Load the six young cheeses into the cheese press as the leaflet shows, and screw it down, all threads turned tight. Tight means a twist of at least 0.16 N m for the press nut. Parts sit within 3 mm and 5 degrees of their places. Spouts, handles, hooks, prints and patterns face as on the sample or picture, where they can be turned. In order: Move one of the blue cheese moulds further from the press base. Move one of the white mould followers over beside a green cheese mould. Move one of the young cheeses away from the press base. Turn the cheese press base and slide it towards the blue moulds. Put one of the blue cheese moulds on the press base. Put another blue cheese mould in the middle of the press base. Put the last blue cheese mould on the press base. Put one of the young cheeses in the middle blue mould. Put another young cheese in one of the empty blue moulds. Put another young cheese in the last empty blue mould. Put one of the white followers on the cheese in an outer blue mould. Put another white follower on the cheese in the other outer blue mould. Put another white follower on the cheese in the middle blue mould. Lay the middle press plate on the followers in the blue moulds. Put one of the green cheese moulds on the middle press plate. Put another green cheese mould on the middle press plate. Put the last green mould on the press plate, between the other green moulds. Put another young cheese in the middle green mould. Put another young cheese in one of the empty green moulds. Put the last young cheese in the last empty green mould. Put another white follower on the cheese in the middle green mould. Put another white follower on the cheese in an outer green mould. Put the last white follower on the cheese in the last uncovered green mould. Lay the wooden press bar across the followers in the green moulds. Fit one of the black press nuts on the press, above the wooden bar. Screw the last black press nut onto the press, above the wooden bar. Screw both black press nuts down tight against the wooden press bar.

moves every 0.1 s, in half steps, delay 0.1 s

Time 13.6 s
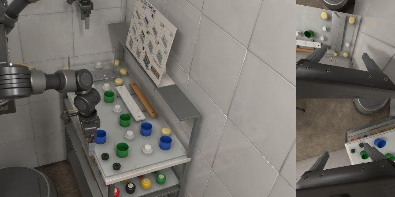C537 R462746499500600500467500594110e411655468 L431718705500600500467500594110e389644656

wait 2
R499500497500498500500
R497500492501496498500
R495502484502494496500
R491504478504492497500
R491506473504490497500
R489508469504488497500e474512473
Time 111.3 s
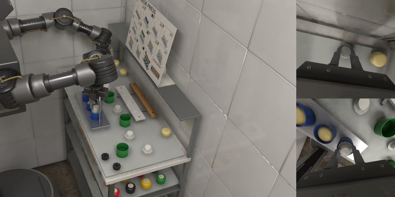C537 R459781597500600500596500472039e472686543 L449795722485593534591500541029e404706690

hold
R500498500 L500498500500500500496
R500488500 L500488500
R500476500 L500474500500502500500
R504454500 L500448496500504500500
R511440501 L499424488500510500500
R525446504 L503408472500520500500
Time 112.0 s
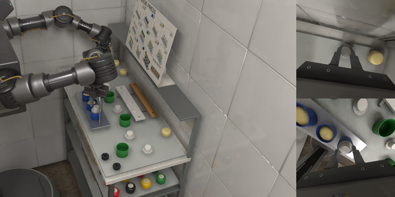C537 R460774597500600500596500472039e471680541 L450788722486593535592500539028e403698691

R542466506 L505406455500532500500
R563490504e496492498 L508416432499540502500
R576506497 L510432415499542502500
R573512473 L513454401500544500500e491440473
R566510446 L514470390500546500500
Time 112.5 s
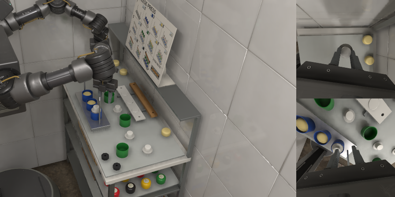C537 R474769597500600500596500472039e470679538 L451767706497593537600500508028e398679689

R559506425 L514484386500546500500
R560506414 L515492384499544502500
R568510416 L515498384499544502500
R577516425 L513500385500546500500
R574528439 L510502386498546499500
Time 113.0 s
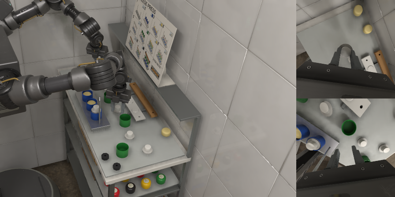C537 R491771578500600500596500472039e472682522 L455764677512593536595501468028e400673679

R565540453 L505502386498546499500e511484452
R545552469 L499500385500546500500
R525556482 L488498388500544500500
R511544492 L474500399499542502500
R504526497 L460502416497538501500
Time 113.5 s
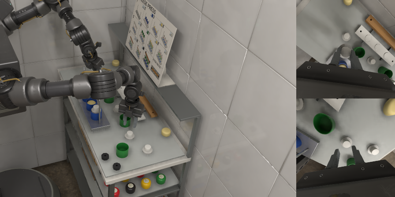C537 R503783569499600500596501472039e474690521 L455764647525592529574500433028e402669667

R499512502 L451514434498532499500
R496504503 L451526452500524500500
L461544466499516502500e512516486
R500500500 L477552479499510502500
L489546490
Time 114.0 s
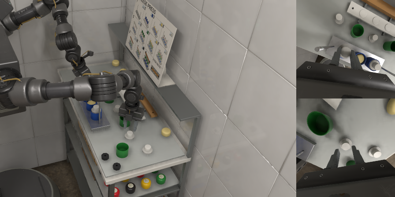C537 R503786569500600500596500472039e474691521 L444771633531593521557500418028e404672664

L496532498
L497516501
hold
hold
hold
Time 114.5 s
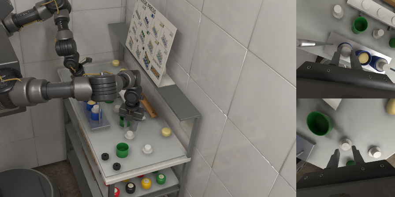C537 R504786569500600500596500472039e474691521 L443777633531593521556500417028e406675663

hold
R500510500 L502504501
R499522502 L502510501
R500536500e506532501 L500516500
R500542500 L500518500
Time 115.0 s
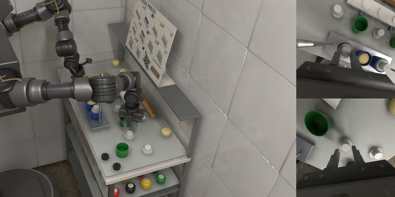C537 R503790569500600500596500472039e475694521 L443778633531593521556500417028e406676663

R500536500 L500516500
R500522500 L500510500
hold
R499502502
hold
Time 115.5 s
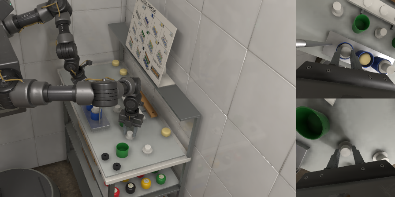C537 R504795569500600500596500472039e475699521 L443781633531593521556500417028e407678663

R500500500500500500486 L500502500500500500510
hold
hold
hold
R499494502 L499492502
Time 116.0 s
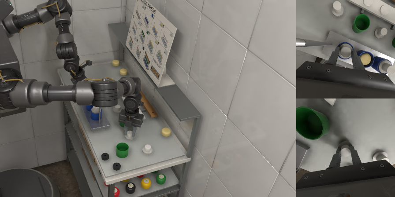C537 R504795569500600500596500472029e475699521 L443781633531593521556500417038e407678663

R499484502 L499482502
R490468506 L493466501499502502500
R477454515 L480454499498502504500
R457448530 L454446497494506508500
R436450546 L427444498489510517500
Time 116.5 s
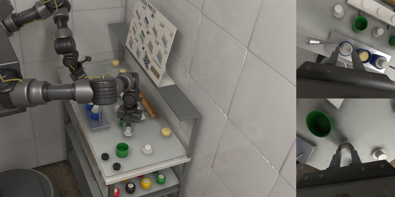C537 R499787572500600500596500472029e474693521 L439772632529594519554500416038e403671666

R424458560 L404446502485512524531e453450559
R424468573 L393448507484514530500e447454567
R432478584 L393452510484514530500e446462569
R441488591 L401458512486514527500
R447492594 L415468512488512523500
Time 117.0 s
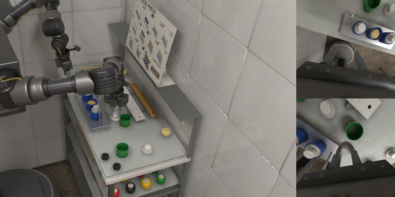C537 R481779591500600500596500472029e474688534 L414759634508600504544500410069e390660683

R447494594 L431484511493508517500
R439490588 L451500508496504512500
R427484575e480478573 L474512502
R421476556e473460560 L491514500
R416472535e474458545
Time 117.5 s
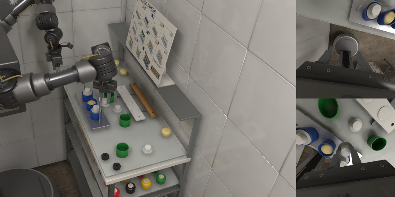C537 R465776611500600500596500472029e469684554 L403759636500600500541500409069e387661688

R425480519e482474531 L498502499
R440494512
R462510507
R482518504
R495516502
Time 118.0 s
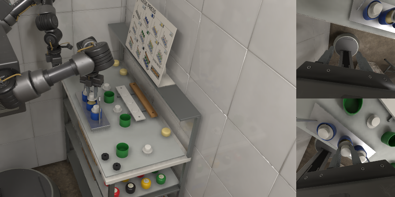C537 R451775615500600500596500472029e467682560 L403759636500600500541500409069e387661688

R498508499
hold
hold
hold
R502506501
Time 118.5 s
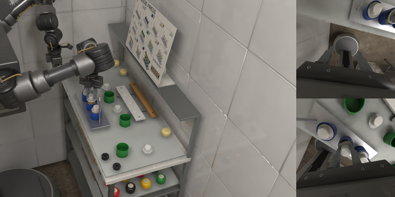C537 R451776615500600500596500472029e467683560 L403759636500600500541500409069e387661688

R502512501
R500516500
R501518498
R501514498
R500510500500500500510
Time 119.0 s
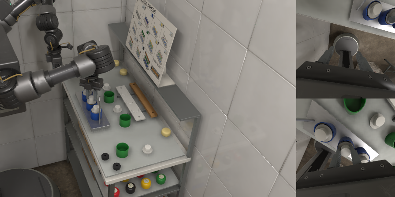C537 R451780614500600500596500472029e468686561 L403759636500600500541500409069e387661688

hold
hold
R500500500
R500498500
R500488500
R500476500
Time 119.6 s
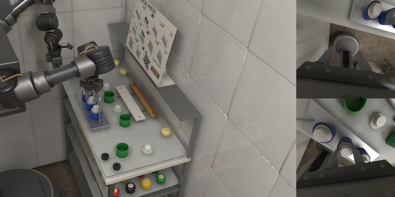C537 R451780615500600500596500472039e468686561 L403759636500600500541500409069e387661688

R505456503501496498500
R513442505499492497500
R532446512498484495500
R552462521498476495530
R573486529497470492500
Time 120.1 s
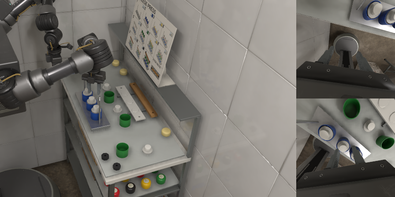C537 R458768617503600500598497483039e465678561 L403759635500600500541500409069e387661688

R584506533498466490500
R589522533499464488500e491508529
R589530533500462487500
R586534534502462488500
R584538533504462488500
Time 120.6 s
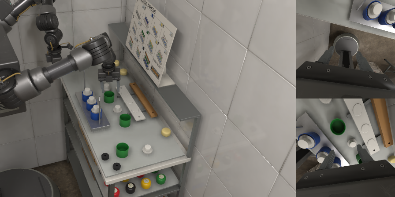C537 R480773625512599501598488515069e463681568 L403759636500600500541500409069e387661688

R583542532504464488500
R579546530504466488500
R566542525503474490500e507550517
R552540521504482493500
R530536511
